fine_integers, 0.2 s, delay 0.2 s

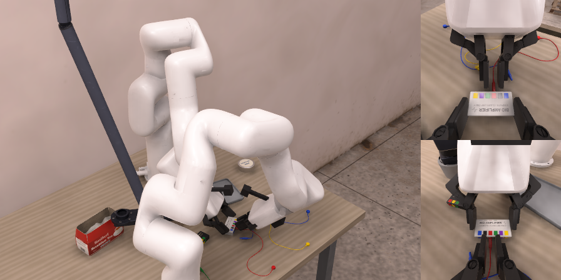R 290 -9 40, -68 33 -66, 44 90 0, 14. L 237 21 26, 64 -31 -71, -44 -90 0, 69. Camera -12 -1328 1215, 12 83 -54, 99 -15 -1
28954,-932,3952,-5195,-22391,-2379,1400,23655,2124,2577,26817,-6221,11132,6893

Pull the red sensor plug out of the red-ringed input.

28311,-677,3106,-5193,-22383,-2397,1400,23652,2135,2590,26814,-6218,11136,5998
